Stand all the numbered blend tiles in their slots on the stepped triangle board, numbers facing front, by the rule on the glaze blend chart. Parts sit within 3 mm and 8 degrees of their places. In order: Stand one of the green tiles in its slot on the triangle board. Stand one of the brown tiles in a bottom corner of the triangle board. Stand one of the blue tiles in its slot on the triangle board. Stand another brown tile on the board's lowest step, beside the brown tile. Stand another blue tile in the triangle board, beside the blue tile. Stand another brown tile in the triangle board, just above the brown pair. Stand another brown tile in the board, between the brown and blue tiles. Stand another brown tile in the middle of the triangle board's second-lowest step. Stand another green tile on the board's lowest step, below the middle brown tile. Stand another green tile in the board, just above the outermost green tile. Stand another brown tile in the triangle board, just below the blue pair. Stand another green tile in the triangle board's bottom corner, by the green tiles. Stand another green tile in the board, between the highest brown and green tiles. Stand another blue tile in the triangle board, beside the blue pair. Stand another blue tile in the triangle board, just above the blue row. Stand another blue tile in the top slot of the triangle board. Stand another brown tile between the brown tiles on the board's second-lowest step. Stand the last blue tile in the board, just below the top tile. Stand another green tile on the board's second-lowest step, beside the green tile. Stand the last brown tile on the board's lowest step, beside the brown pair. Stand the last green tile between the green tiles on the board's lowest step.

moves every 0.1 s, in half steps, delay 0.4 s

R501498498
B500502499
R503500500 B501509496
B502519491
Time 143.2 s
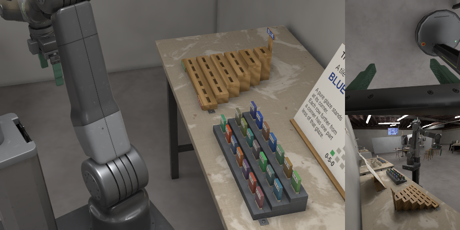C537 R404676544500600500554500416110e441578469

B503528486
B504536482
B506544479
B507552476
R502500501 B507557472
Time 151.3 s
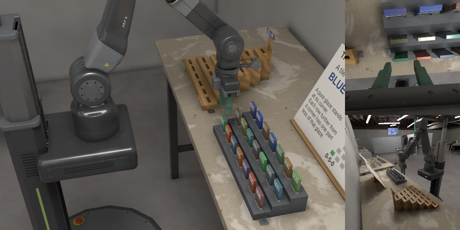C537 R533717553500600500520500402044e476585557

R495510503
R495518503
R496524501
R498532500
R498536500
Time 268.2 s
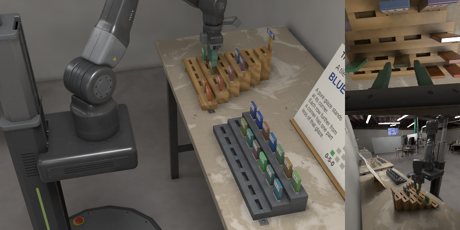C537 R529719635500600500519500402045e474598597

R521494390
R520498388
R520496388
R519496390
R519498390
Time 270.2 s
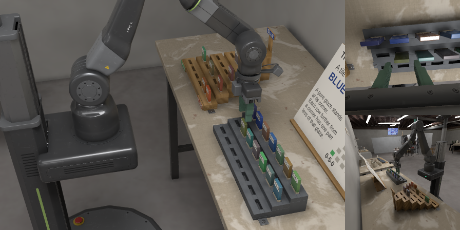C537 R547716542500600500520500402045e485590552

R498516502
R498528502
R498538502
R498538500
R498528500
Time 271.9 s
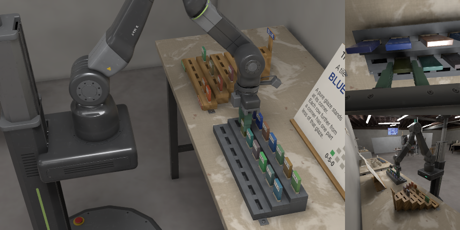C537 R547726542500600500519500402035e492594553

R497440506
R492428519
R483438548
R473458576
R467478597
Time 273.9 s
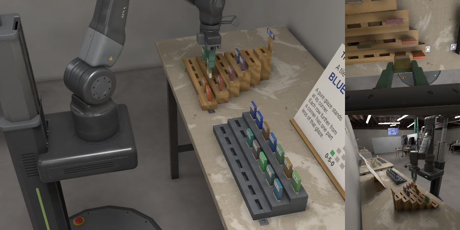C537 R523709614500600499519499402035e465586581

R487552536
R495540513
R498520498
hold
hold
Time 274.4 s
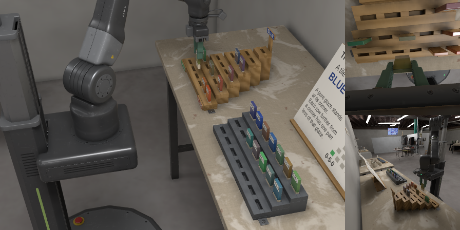C537 R515716638500600499519499402035e465593596

hold
R498508498
R498518498
R498522498
R500520498500500498500
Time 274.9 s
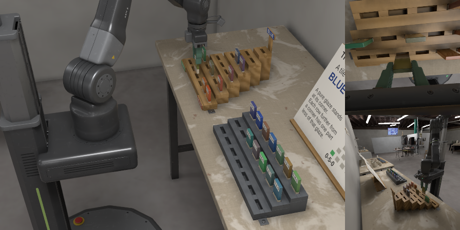C537 R515722640500600500519500402035e466595599

R498522498
R498522498
R498518498
R498512498
R498506498
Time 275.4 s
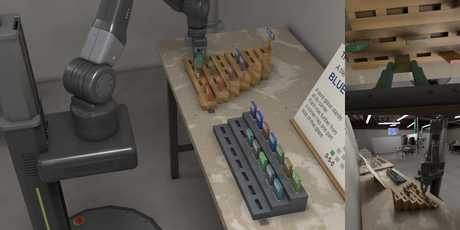C537 R515727640500600500519500402035e468597601

hold
hold
R498498498500500500510
hold
hold
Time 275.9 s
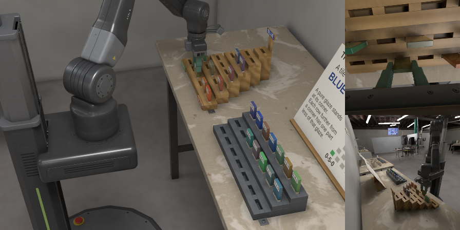C537 R515731640500600500519500402035e469599604

hold
R498490498
R498474498
R501452496
R502430490
R508428469
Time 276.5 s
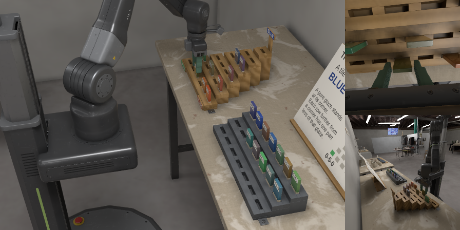C537 R515731640500600500519500402045e469599604

R518440436
R527462412
R530480400
R530490396
R531492394
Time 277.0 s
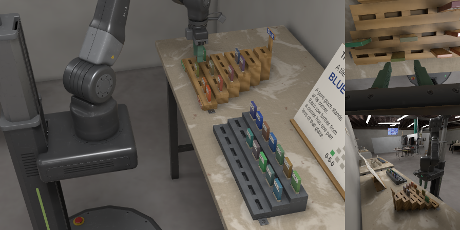C537 R516716635500600500519500402045e465593596

R533494392
R533494394
R531494394
R531492394
R533492394
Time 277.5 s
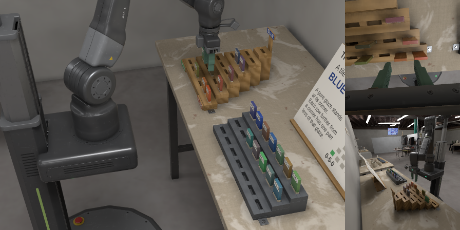C537 R524712611500600500519500402045e467587581

R533494394
R533494394
R531494394
R531494394
R533494394
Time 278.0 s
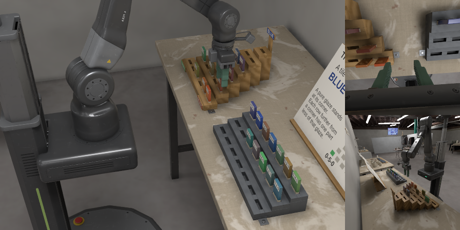C537 R533710580500600500519500402045e470585568

R533494394
R533494394
R532502400
R527520412
R519534434
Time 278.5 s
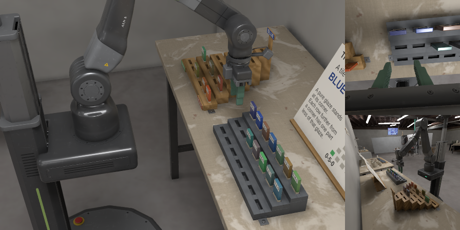C537 R542709552500600500519500402045e475585557

R511538465
R502528488
hold
hold
hold
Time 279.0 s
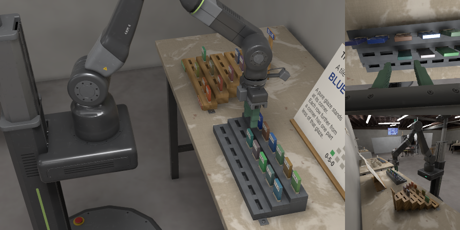C537 R549713529500600500519500402045e484589547

hold
hold
hold
R497500504
hold
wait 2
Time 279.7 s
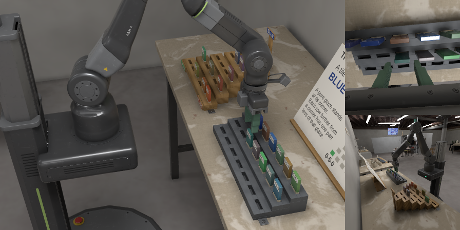C537 R550716529500600500519500402045e487591546

R498510502
R498524502
R498536502
R498540500
R498534500
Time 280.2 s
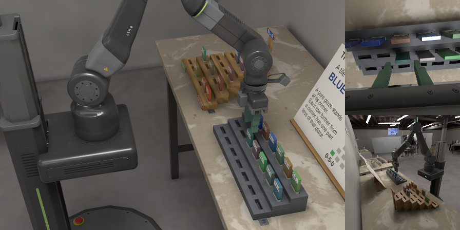C537 R550716529500600500519500402045e487591546

R498522500
R498510502
hold
hold
R498498500500500500460
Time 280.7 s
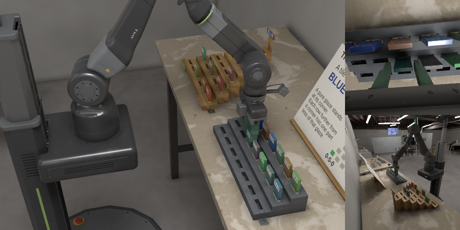C537 R550726529500600500519500402045e493595546

R498498500500500500460
R498500500500502500460
hold
R498498500500500500463
hold
R498496502
R498482502
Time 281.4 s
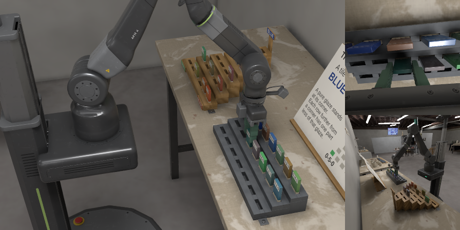C537 R550727529500600500519500402035e494596546

R498460502
R498432508
R496414520
R492416549
R490434582
R488458602
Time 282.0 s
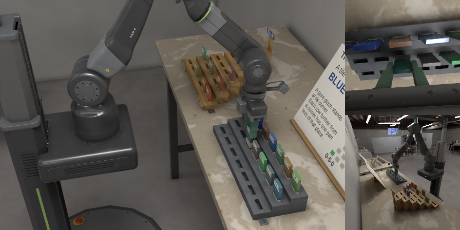C537 R549723529500600500519500402035e491594547

R487478610
R486488613
R486492615
R486492613
R486492613
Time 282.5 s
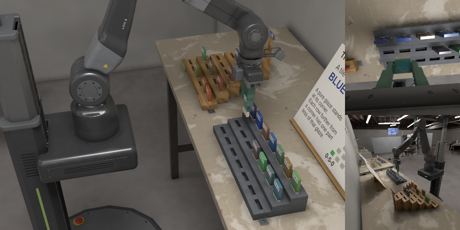C537 R548704548500600499519499402035e478586553

R488494614
R488494614
R486494613
R486492613
R488492614
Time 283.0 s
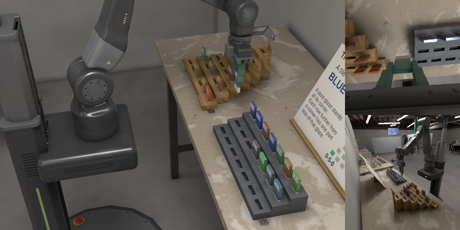C537 R545702576500600499519499402035e474585565

R489492612
R487494611
R487492611
R486492613
R487494611
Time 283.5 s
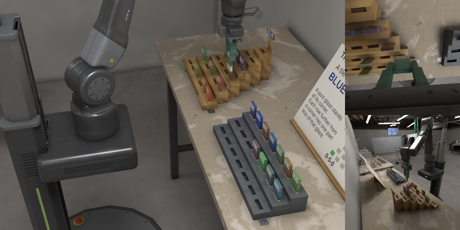C537 R542700610500600499519499402035e472588578

R487502611
R488514606
R489538590
R491556566
R495556536
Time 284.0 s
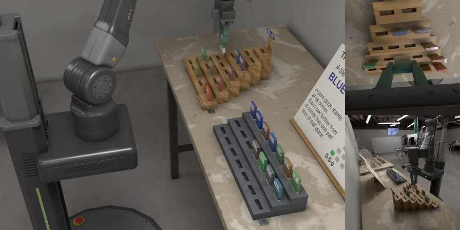C537 R538699640500600499519499402035e473594592

R498542512
R498522500
hold
hold
hold
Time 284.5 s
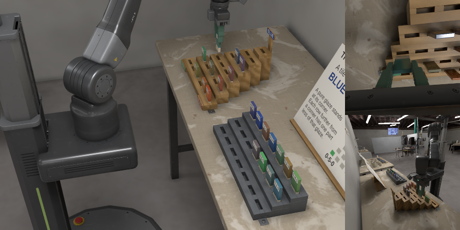C537 R536711659500600499519499402035e476605606

hold
hold
R499498494
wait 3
R498508498
R498518498
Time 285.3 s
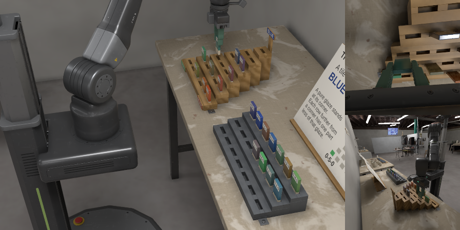C537 R536713659500600500519500402035e476606607

R500522498
R498522498
R498522498
R498522500
R498518498
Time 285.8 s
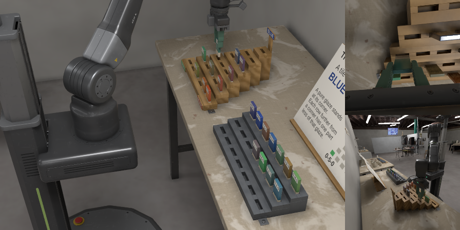C537 R537715658500600500519500402035e477606608

R498512498
hold
hold
R498500498500500500510
hold
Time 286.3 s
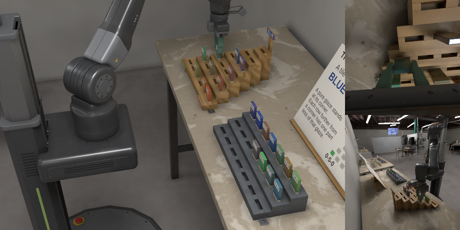C537 R537722658500600500519500402035e478609610

hold
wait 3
R498494498
R498480498
R498462498
R500438492
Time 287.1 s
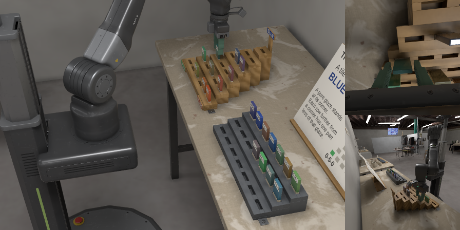C537 R537722658500600500519500402045e479610610

R500426480
R504434448
R508458414
R512480394
R509494388
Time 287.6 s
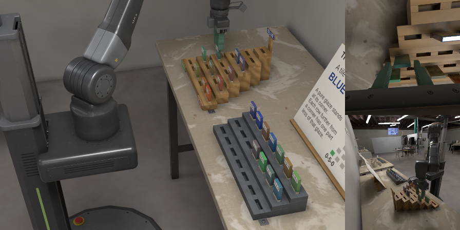C537 R537717658500600500519500402045e477606608

R510500386
R510500386
R512500386
R510500386
R510500386
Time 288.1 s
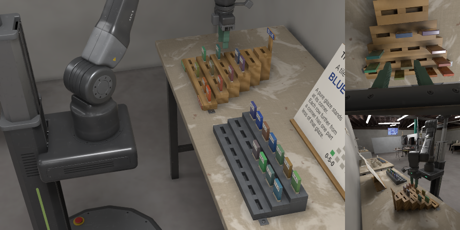C537 R539705639500600500519500402045e475596593

R510500386
R510500386
R510500388
R511500388
R511500388
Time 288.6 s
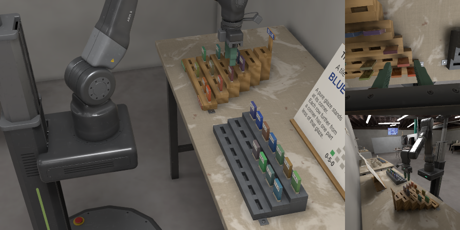C537 R542706606500600500519500402045e475590579

R510502388
R510500388
R512500386
R512500386
R510500388
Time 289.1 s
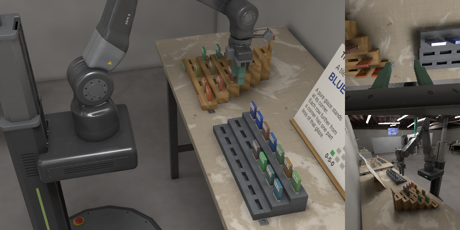C537 R545706579500600500519500402045e477587566

R510500388
R511502388
R511506390
R509520400
R508532416
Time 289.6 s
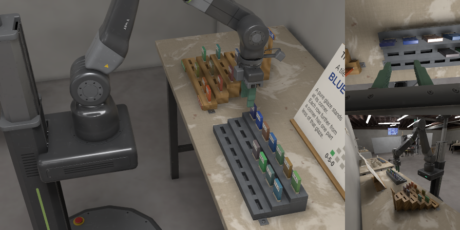C537 R549707546500600500519500402045e480587553

R504540448
R500534478
R499520496
R498506500
hold
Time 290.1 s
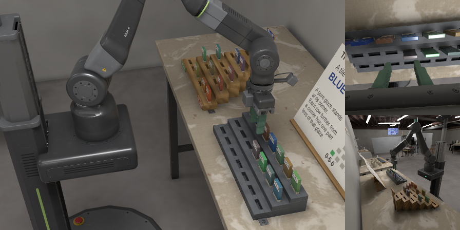C537 R552711518500600500519500402045e487591541

R498498502
hold
hold
R497498504
R497498506
hold
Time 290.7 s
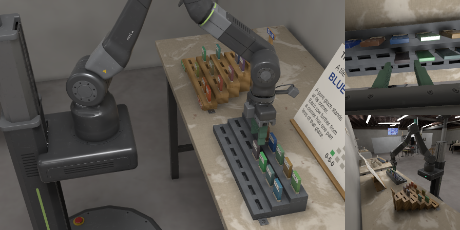C537 R552716515500600500519500402045e490593540

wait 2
R498512500
R498524500
R498534500
R498538502
R498534502
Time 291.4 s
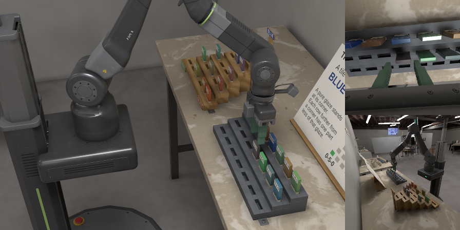C537 R552716516500600500519500402045e490593540

R498522502
R496510499
R498502500
hold
R500498502500500498460
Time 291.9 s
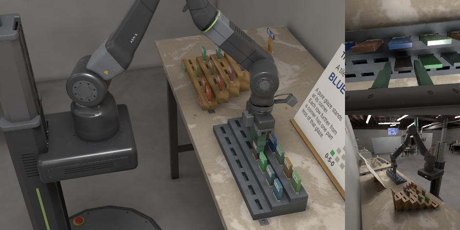C537 R552724516500600500519500402045e495597539

R498498502500500498460
R498498502500500500460
R498498500500500500461
R498496500
R498484502
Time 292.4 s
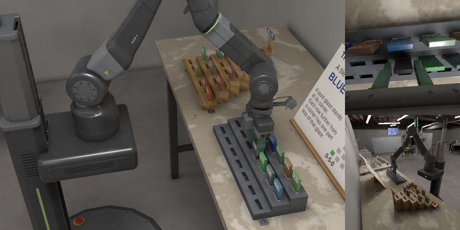C537 R552727516500600500519500402045e496598539

R497466504
R498442508
R497426518
R493430546
R491446576
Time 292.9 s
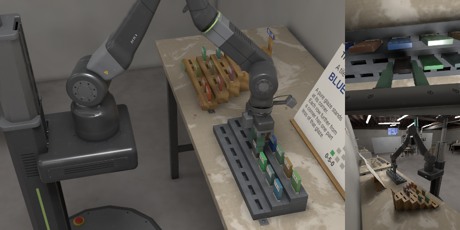C537 R552724516500600500519500402035e495597539

R490466596
R488478604
R488484606
R488486606
R490486606
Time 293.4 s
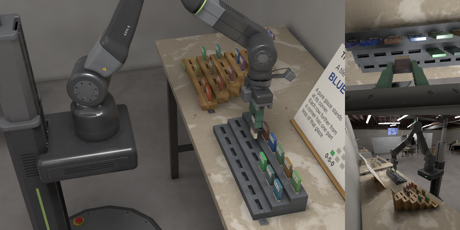C537 R551709528501600500519500402035e485589545

R490484606
R488484606
R488486606
R490486606
R490486606
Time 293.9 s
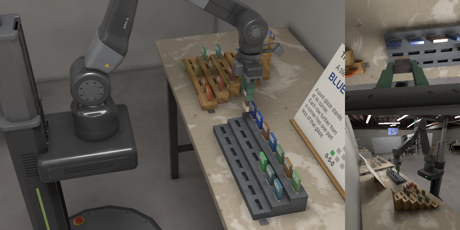C537 R549705556500600499519499402035e478586556

R488486606
R488486604
R488486604
R488486604
R490486606
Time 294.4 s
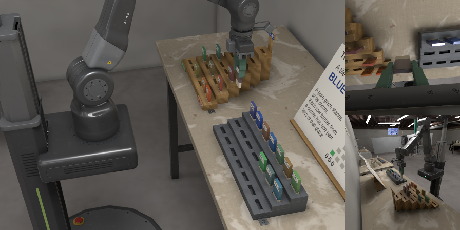C537 R546701585500600499519499402035e474586567

R490490604
R489504600
R488522591
R493548568
R497564538
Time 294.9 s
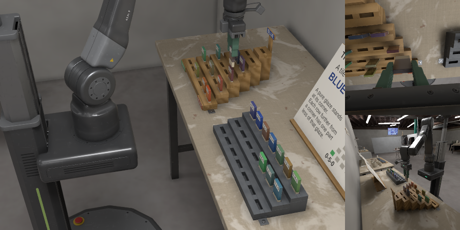C537 R544698610500600499519499402035e473589579

R498560512
R498540500
R496520497
hold
R498498498
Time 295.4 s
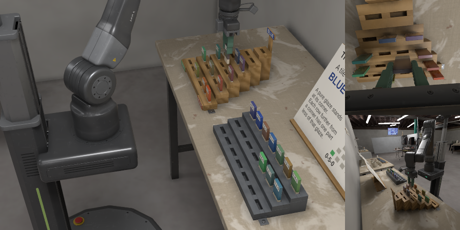C537 R542709632500600499519499402035e477596592

hold
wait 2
R499498496
R499498494
hold
hold
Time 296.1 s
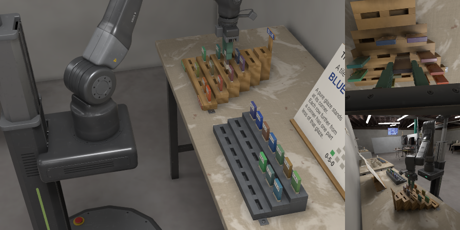C537 R542713632500600500519500402035e478598594

hold
R500506498
R500516498
R500522498
R498522498
R498522498
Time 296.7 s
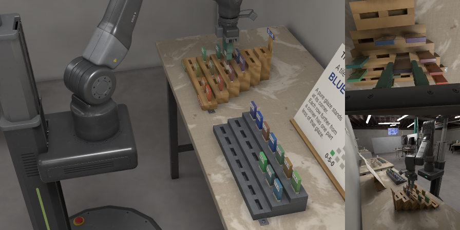C537 R542713631500600500519500402035e479598593

R496522497
R498518498
R498514498
hold
hold
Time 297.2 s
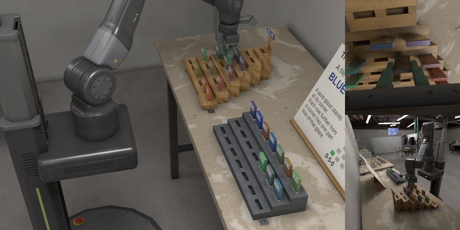C537 R542719631500600500519500402035e481600595

hold
R498500498500500500510
hold
hold
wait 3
R498488498
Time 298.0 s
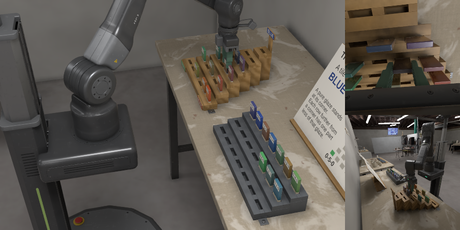C537 R542722631500600500519500402035e482602596

R498472498
R499450496
R500430490
R503428466
R505446432
